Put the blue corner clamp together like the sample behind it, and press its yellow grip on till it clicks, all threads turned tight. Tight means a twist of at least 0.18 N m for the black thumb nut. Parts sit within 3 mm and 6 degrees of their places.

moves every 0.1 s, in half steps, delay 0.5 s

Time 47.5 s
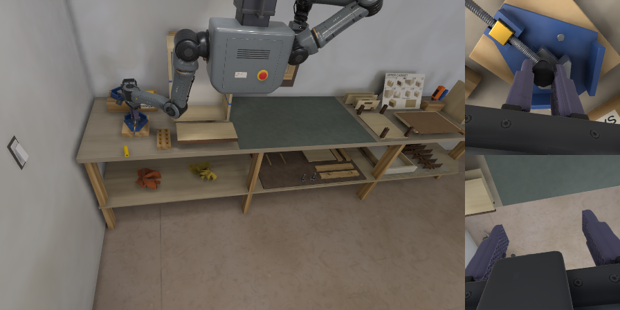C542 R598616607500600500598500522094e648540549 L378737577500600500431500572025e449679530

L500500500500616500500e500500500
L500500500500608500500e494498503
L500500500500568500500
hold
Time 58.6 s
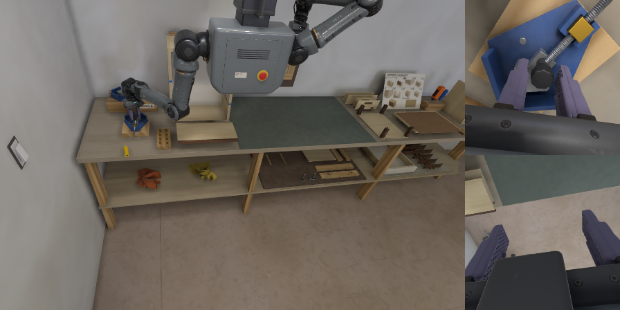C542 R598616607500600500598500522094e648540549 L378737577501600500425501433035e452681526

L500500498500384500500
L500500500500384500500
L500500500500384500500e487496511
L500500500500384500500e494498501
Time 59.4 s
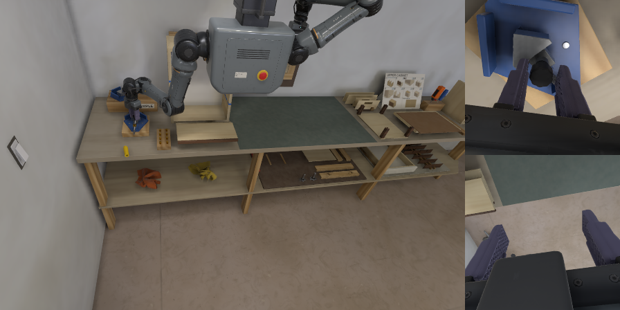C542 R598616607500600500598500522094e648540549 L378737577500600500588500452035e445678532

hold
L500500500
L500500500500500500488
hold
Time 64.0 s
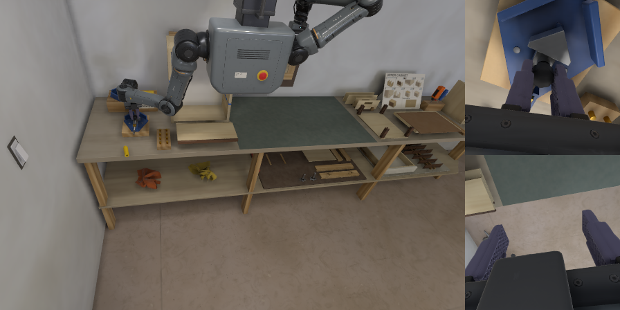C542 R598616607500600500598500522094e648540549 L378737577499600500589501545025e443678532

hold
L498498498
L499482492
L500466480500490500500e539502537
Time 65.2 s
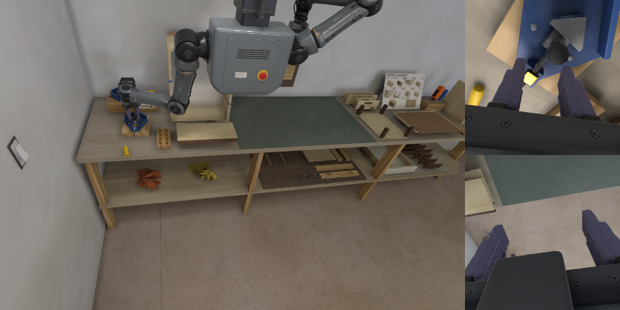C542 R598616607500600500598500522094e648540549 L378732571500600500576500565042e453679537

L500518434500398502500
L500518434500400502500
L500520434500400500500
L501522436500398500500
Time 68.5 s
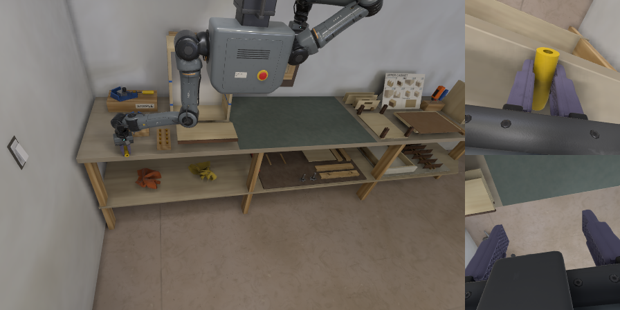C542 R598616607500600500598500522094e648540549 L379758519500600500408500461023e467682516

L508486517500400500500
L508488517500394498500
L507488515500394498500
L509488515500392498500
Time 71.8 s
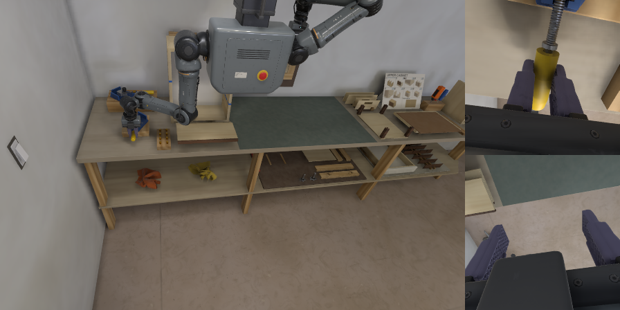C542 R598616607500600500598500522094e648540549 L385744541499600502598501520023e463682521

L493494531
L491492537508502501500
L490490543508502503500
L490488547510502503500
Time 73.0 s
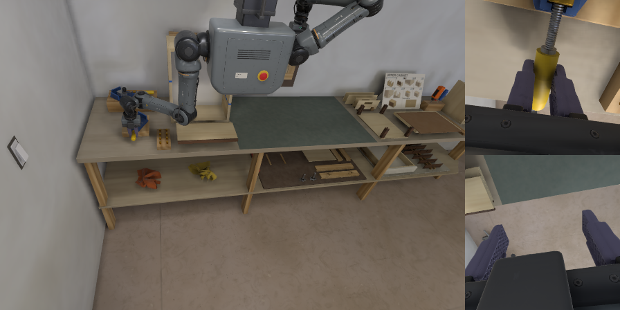C542 R598616605500600499597500522094e648540549 L385744542500600502598500521023e462682522

L500500500
L502500496
L501500494
hold
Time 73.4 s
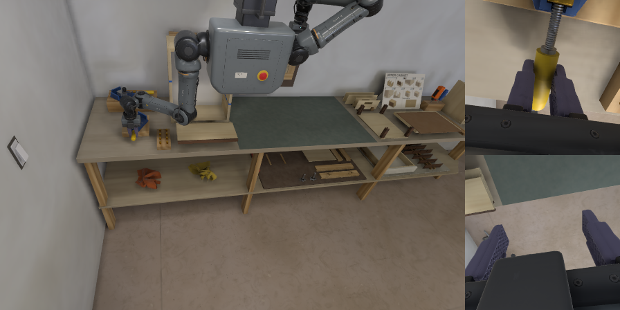C542 R598616606500600500598500522094e648540549 L385744542500600502598500520023e462682521

hold
L499500494500500500527
hold
hold
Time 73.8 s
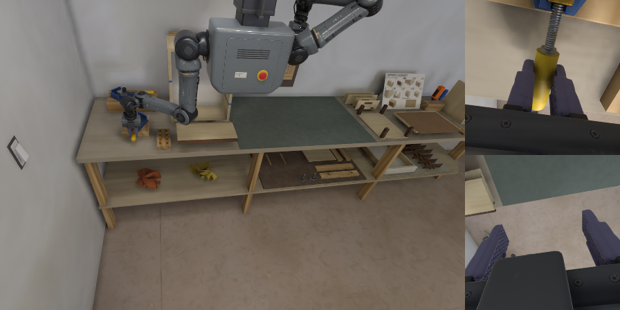C542 R598616607500600500598500522094e648540549 L385744542499600502598500520023e463682521

hold
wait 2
L500496502
L500480500
L500460496
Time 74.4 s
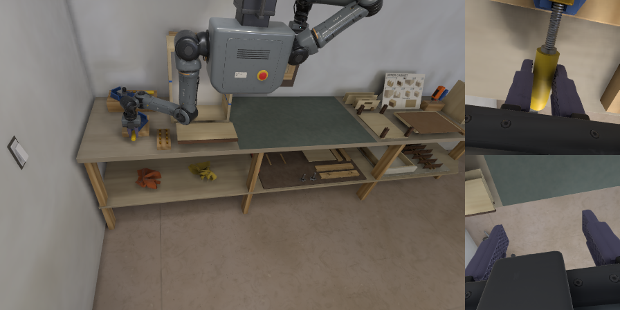C542 R598616607500600500598500522094e648540549 L385744542499600502598500520026e463682521

L502442482e482494411
L505430467e488486403
L509428461
L507428463
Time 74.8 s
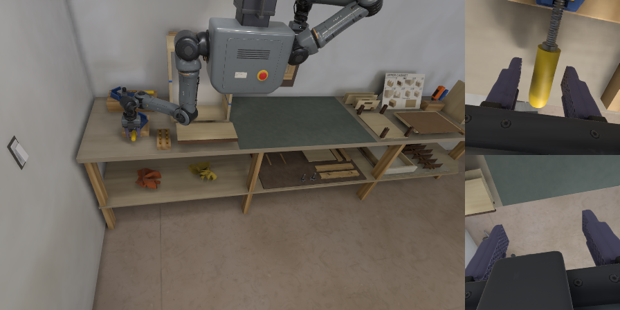C542 R598616607500600500598500522094e648540549 L385743541499600502598500520050e463682520

L507440469
L506456477
L503478490
hold
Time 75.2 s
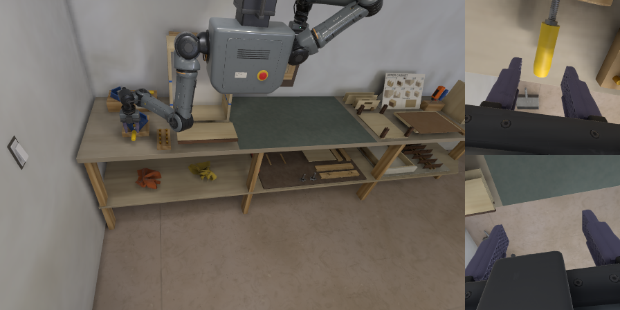C542 R598616607500600500598500522094e648540549 L386732537499600502598501520050e459680502

L500500500
hold
hold
hold
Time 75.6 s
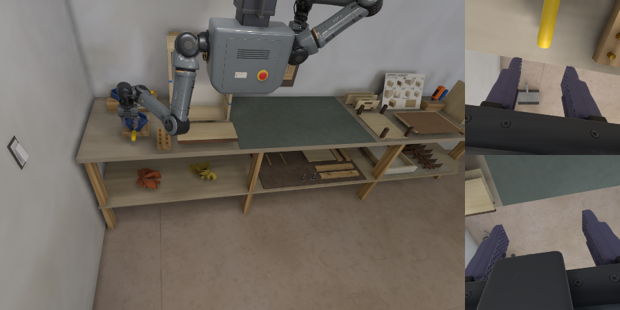C542 R598616607500600500598500522094e648540549 L387718530499600502598501520050e457676488

hold
hold
hold
hold
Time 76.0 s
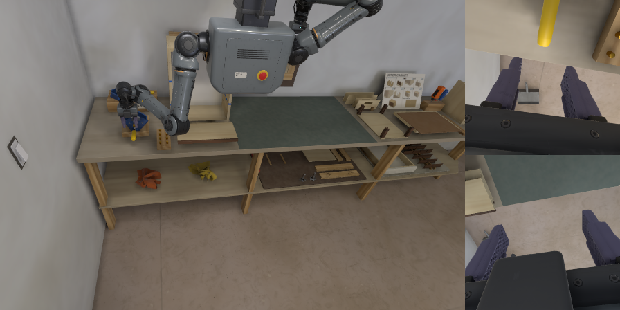C542 R598616607500600500598500522094e648540549 L387718530499600502598500520050e457676488

hold
hold
hold
hold
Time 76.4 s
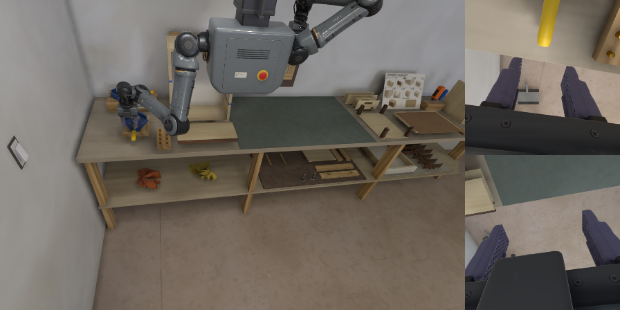C542 R598616607500600500598500522094e648540549 L387718530499600502598500520050e457676488

done
